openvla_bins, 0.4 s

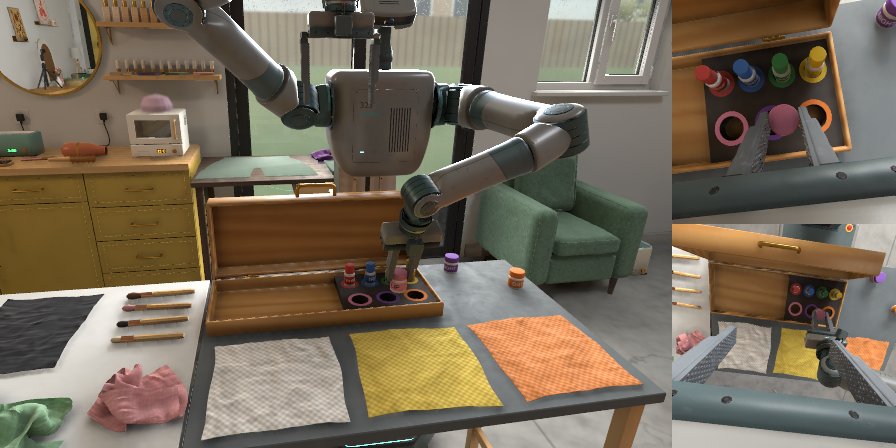R 8 -268 951, -1 93 36, 99 -5 15, 128. L 156 123 1098, -8 70 71, 99 -5 16, 39. Base. Camera 600, 1 -93 -36

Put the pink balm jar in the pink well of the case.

128 128 128 128 128 128 255 91 134 124 128 128 128 61 128 128 128
